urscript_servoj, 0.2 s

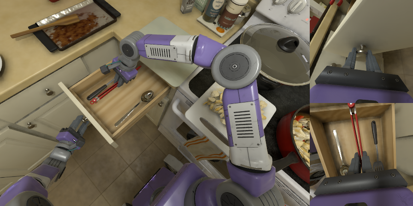R joints 29 50 35 78 -37 52 101, 591 -204 159, 19 28 -94, 98 1 20, 11. L joints -6 72 -22 88 114 59 -41, 604 17 46, 53 -76 -37, -58 0 -82, 31. Torso joints 183. Camera 275 -39 730, 22 -34 -91, -71 -70 9
servoj([0.4979, 0.8708, 0.6163, 1.3529, -0.6486, 0.9091, 1.7669]) # right
rq_move(225) # right
servoj([-0.0961, 1.2588, -0.3832, 1.5314, 1.9878, 1.0262, -0.7117]) # left
rq_move(171) # left
set_torso([0.183])

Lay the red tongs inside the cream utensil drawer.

servoj([0.4939, 0.8641, 0.6115, 1.3616, -0.6537, 0.9049, 1.7732]) # right
rq_move(240) # right
servoj([-0.0961, 1.2572, -0.3842, 1.5311, 1.9882, 1.0265, -0.7114]) # left
rq_move(254) # left
